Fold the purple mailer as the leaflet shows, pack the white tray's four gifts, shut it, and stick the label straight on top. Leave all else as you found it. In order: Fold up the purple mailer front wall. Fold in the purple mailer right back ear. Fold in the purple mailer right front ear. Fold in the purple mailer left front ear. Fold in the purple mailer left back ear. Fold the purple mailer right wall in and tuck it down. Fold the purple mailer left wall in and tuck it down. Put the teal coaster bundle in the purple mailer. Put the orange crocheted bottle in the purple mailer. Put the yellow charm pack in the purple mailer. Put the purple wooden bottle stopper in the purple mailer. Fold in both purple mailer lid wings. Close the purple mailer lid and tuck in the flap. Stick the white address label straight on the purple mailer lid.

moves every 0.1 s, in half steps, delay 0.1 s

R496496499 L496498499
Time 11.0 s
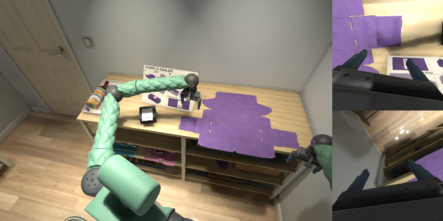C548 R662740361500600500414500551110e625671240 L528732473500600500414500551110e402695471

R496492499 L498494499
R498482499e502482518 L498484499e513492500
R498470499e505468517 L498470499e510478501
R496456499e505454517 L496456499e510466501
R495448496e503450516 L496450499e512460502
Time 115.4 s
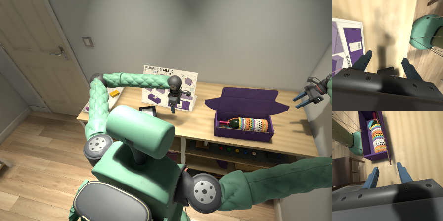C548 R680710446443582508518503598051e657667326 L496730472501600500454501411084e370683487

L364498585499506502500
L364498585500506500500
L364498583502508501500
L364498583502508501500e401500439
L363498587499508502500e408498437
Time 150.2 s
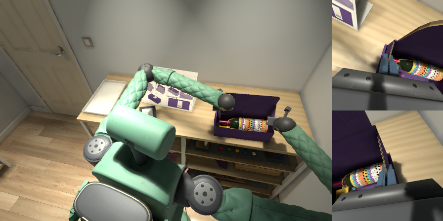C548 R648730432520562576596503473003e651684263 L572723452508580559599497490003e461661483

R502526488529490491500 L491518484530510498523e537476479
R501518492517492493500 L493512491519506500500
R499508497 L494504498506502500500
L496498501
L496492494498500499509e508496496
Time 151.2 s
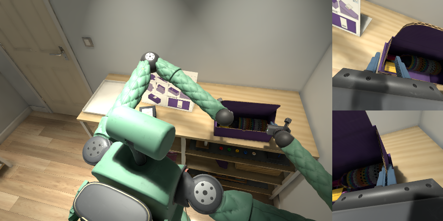C548 R649733430519546587598502478003e649686258 L570714438513568572599498484046e469635472

L517394476499502502504e506428464
L525398490496508505500e499456478
L533406497494514506503
L535430504492522510500
L535458510491528514500
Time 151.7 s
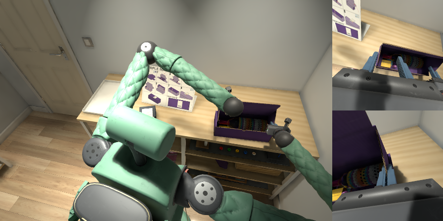C548 R649733430519546587598502478003e649686258 L576689434515571569597501478053e466621466

L534476512490532516500
L531488513490532516504
L528494512490532516500
L525498513491532514500
L524500515489532513500
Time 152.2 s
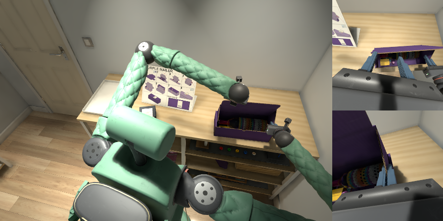C548 R649733430519546587598502478003e649686258 L585685437522579557586512451057e464625469

L524502515488530515504
L525500513490530516500
L524500511491532514500
L525500513489532513500
L524500515488530515504
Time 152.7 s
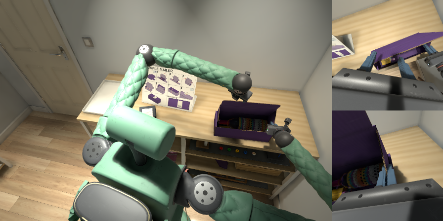C548 R649733430519546587598502478003e649686258 L593686441525587542566516427061e464632472

L523500512490530516500
L523500512491532514500
L522500514490532516500
L521500514488530515504
L521500514488530515500
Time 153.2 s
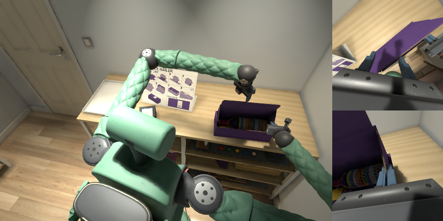C548 R649733430519546587598502478003e649686258 L599687445521594526541516410069e469638473

L521500514491532514500
L523500512491532514500
L521500514490530516504
L521498514490530516500
L521500514490532516500
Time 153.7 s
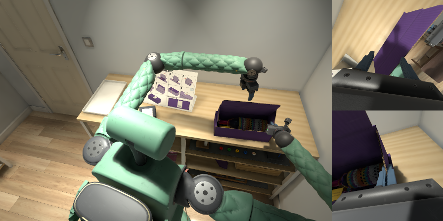C548 R649733430519546587598502478003e649686258 L606688449513598512512511401073e476644471

L521500514489530513500
L521504514489530513503
L516522514491526514500
L513540511494522511500
L506532506498512506500
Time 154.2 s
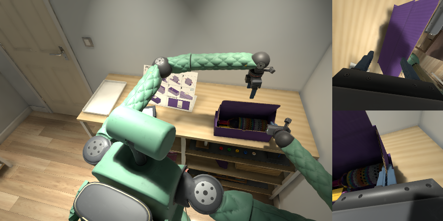C548 R649733430519546587598502478003e649686258 L612692453502600501485501401076e486651468

hold
hold
hold
L492514469500502500500
L486532444500502500503
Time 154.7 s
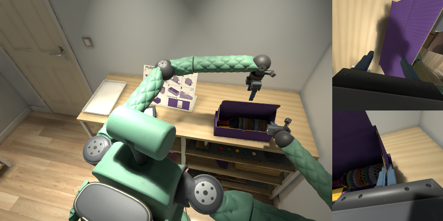C548 R649733430519546587598502478003e649686258 L612695453500600500482500402076e486652468

L485550440500502500500
L488564451
L491582467
L493582483500500500497
L496554494
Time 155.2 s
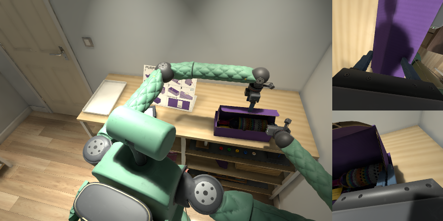C548 R649734429519546587598502478003e649686258 L610710441500600499480499402079e486660470

L496524499
hold
hold
L496502499
hold
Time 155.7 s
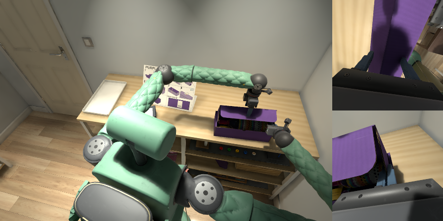C548 R649734429518546587598502478003e649686258 L610714441500600499480499402076e486661470

hold
R497496501498500499490 L497510501503500499493
L498520506503500499479
L499526508
L500524513502500501472
L500522517
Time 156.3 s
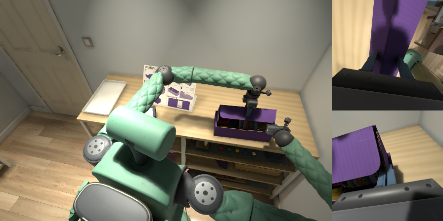C548 R649734430519547586598502478002e649686258 L610718442500600500480500402045e486663470

R500498500500498500522 L500524513
L499522510
hold
L499504504
R496496499 L497502501500500500504
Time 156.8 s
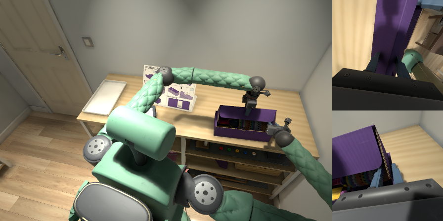C548 R649734430518547587598502479024e649686258 L611721444500600500480500402043e486665471

R495494496 L496498499
R494492492 L496496494
R493484478
R491474459500500500505 L496498494504500499500
R496462433 L494506487517500495500
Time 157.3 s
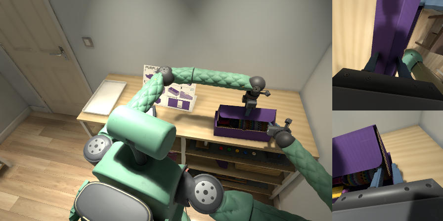C548 R648732426518547586598502479024e647687253 L611721444500600500480500402049e486664470

R505454415500500500506 L494514476530500494500
R510450406 L492522474537500492500
R512450407e447520417 L494524475539500493500
R511450409 L493526478539500493500
R509454414 L494528481537500492500
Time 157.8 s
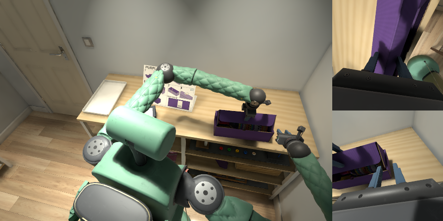C548 R651720402518547587598502479030e632693229 L610726438506595531482531407049e489656467

R504470446 L493528483534500493500
L493528483525500494500e533488472
L495524485502500501500
L495520485482500504508
R496496501 L493516483477500505500
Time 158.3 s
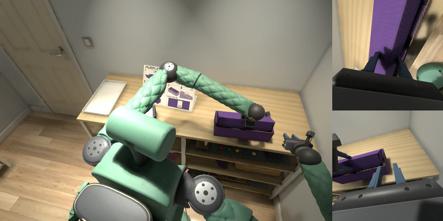C548 R652717396518547586598502479030e628693223 L609733434508590542483543411049e492654464

L493514478480500503526
L492512474480500503500
L494512476482500504507
L494518481486500504500
L495524490
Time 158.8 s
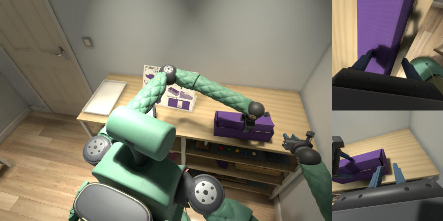C548 R652717395518547586598502479030e627693222 L608737429506596528481529406084e491660466

L496526494
L496524499
L497520501
L497516501
L497512503
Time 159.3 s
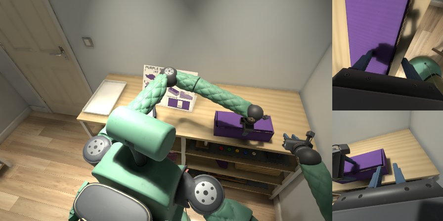C548 R652717395518547586598502479030e627693222 L608742428505596527481528406083e492663466

L497510503500500500500
L497506503
hold
hold
L488462492498500499474
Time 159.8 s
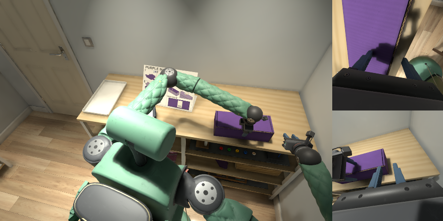C548 R652717395518547586598502479030e627693222 L608743428506596528481528406083e492664466

L480424484498500499460
L476400479500500500460
L474406478500500500462
L485442484
L493476495
